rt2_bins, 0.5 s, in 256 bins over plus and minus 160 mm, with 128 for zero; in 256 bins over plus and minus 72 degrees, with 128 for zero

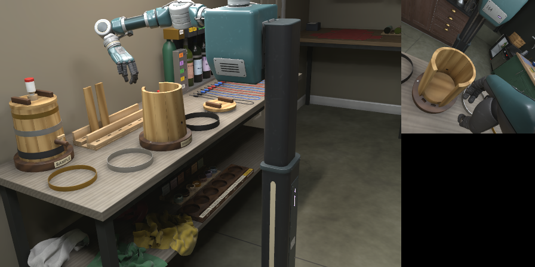R 573 -57 258, -2 -3 -100, -95 30 1, 30, tips 15 24 125, 24 70 126, 6 69 125, -10 41 65, -21 39 59. Base. Camera -526 1222 676, 48 -79 -37, -86 -50 -4

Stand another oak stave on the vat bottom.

0 159 127 128 130 129 68 175 128 128 128 128 128 128 128 128 128 128 127 129 128 128 128 128 128 128
